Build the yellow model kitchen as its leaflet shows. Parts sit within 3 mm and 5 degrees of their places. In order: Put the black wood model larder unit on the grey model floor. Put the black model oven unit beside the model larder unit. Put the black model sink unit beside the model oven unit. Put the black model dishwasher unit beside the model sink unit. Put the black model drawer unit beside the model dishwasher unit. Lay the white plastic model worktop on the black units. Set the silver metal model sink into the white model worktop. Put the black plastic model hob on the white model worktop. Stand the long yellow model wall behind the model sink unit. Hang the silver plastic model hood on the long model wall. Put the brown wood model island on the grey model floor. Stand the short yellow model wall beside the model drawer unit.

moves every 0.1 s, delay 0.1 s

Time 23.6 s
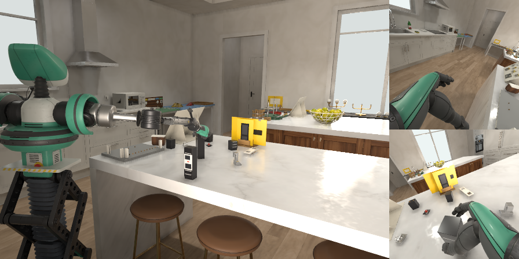C512 R508602678482565574597501523072t515503624i524590626m506590625r490540566l479539559e449558566 L266569685572566523531500405096t515512623i521394624m504394625r487393622l472396602e194565582

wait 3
Rt500505500i500496500m500495500
hold
Rt500505500i500496500m500495500
Rt500505500i500496500m500495500
Rt500505500i500496500m500495500
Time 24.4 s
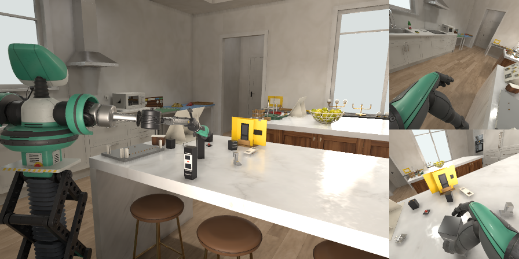C512 R508602678482565574597501523062t515508624i524586626m506585625r490540566l479539559e449558566 L266569685572566523531500405096t515512623i521394624m504394625r487393622l472396602e194565582

Rt500505500i500495500m500495500
Rt500504500i500496500m500495500
Rt500504500i500495500m500495500
Rt500504500i500495500m500495500
Rt500504500i500495500m500495500
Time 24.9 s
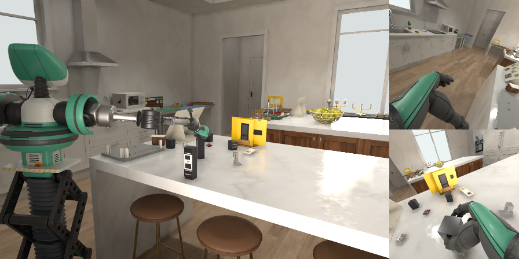C512 R508602678482565574597501523047t515515624i524578626m506576625r490540566l479539559e449558566 L266569685572566523531500405096t515512623i521394624m504394625r487393622l472396602e194565582

Rt500499500i500495500m501500500
Ri500494500
Rt500504499i500498499m500497499
Rt501514498i499496499m499493498r500501498l500500498
Rt501521497i499493499m499490498r500500497
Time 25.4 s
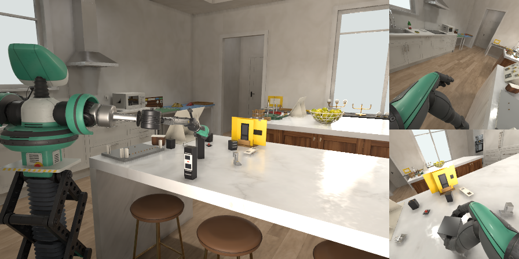C512 R508602678482565574597501523045t515514624i524574625m506575625r490540566l479539559e449558566 L266569685572566523531500405096t515512623i521394624m504394625r487393622l472396602e194565582

Rt501522496i499491498m500490497r500500497l501500497
Ri499490498m500489497r500500497
Ri499489498r500500497l501501498
Rr500500497l500500498
Ri499490498r500500497l500500498
hold
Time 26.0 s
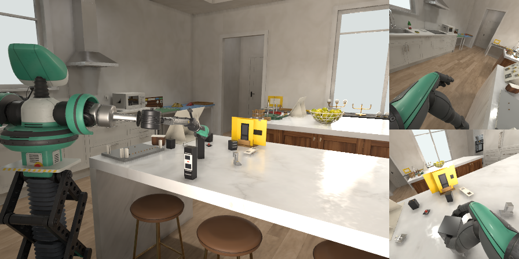C512 R508602678482565574597501523043t515516624i523574625m506574625r491540559l479540553e449558566 L266569685572566523531500405096t515512623i521394624m504394625r487393622l472396602e194565582

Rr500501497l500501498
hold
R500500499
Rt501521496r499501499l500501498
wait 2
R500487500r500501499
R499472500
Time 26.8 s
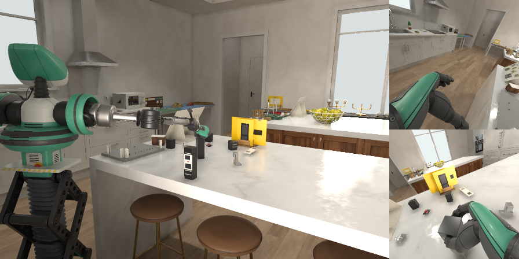C512 R508601678481565574597501523043t515516624i523574625m506574625r490542556l478541551e449558565 L266569685572566523531500405096t515512623i521394624m504394625r487393622l472396602e194565582

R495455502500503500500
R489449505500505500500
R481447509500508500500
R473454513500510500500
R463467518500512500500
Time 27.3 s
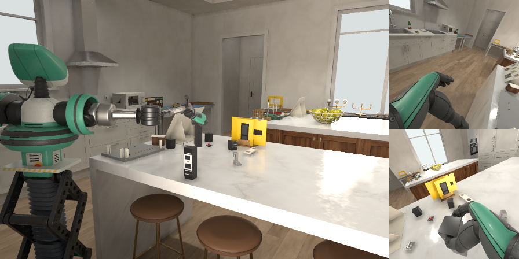C512 R500576682492565575599501510037t515520624i523571625m506573625r490542556l478541551e449553563 L266569685572566523531500405096t515512623i521394624m504394625r487393622l472396602e194565582

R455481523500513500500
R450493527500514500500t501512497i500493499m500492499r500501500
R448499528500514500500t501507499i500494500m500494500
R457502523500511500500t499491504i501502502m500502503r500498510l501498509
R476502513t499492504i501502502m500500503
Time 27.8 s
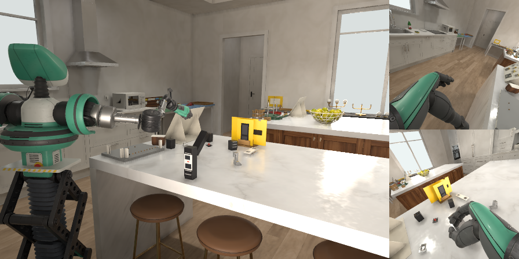C512 R479572693508565576599500489008t516538621i523561624m506561623r490542558l479540553e447564576 L266569685572566523531500405096t515512623i521394624m504394625r487393622l472396602e194565582

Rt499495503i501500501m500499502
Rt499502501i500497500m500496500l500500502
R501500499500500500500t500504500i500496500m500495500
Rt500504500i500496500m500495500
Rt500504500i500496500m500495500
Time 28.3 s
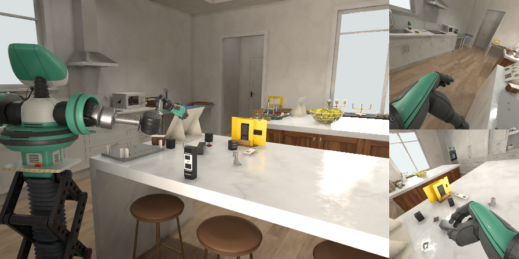C512 R478572694509565576599500488008t515535624i524559625m506557625r490540566l479539559e446565578 L266569685572566523531500405096t515512623i521394624m504394625r487393622l472396602e194565582

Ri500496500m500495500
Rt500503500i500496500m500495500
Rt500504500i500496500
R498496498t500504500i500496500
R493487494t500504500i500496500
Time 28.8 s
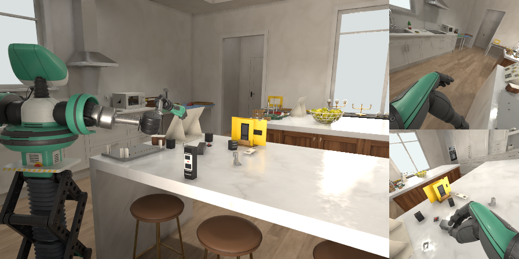C512 R477572694509565576599500488000t515540624i524553625m506551625r490540566l479539559e446565578 L266569685572566523531500405096t515512623i521394624m504394625r487393622l472396602e194565582

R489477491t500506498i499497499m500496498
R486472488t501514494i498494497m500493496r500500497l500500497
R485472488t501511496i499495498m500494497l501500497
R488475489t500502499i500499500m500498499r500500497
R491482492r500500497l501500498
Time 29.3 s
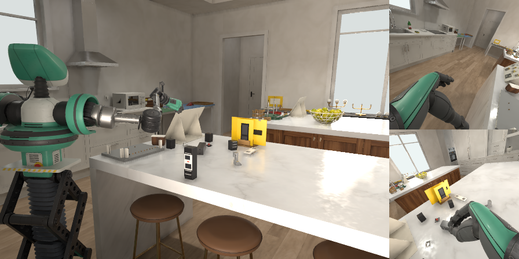C512 R471559688509565576599500488000t516543624i524552625m507550625r490540563l479539557e447561576 L266569685572566523531500405096t515512623i521394624m504394625r487393622l472396602e194565582

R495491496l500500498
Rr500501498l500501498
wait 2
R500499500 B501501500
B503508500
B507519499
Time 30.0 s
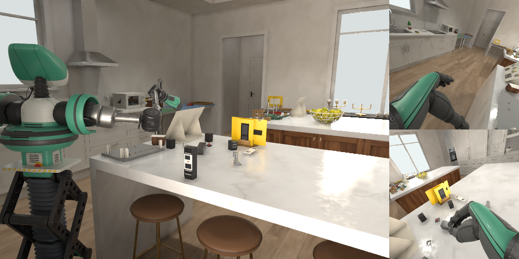C512 R470557687509565576599500488000t516542624i523552625m507550625r490541560l479540554e447560576 L266569685572566523531500405096t515512623i521394624m504394625r487393622l472396602e193565583

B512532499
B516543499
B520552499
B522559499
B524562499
